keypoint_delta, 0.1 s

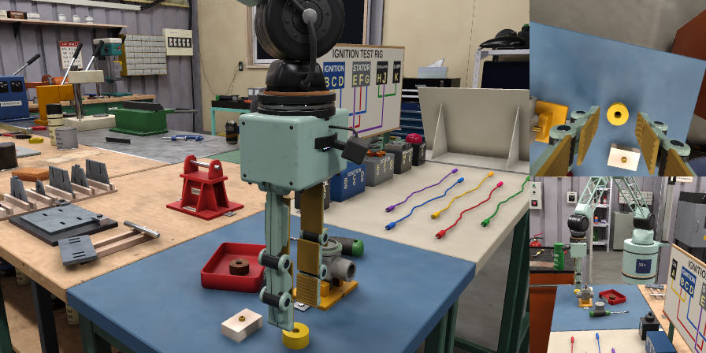R 36 295 506, 0 100 0, -59 0 -81, 54. Camera 359, 0 25 97, 100 1 0

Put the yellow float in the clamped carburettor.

R501511500
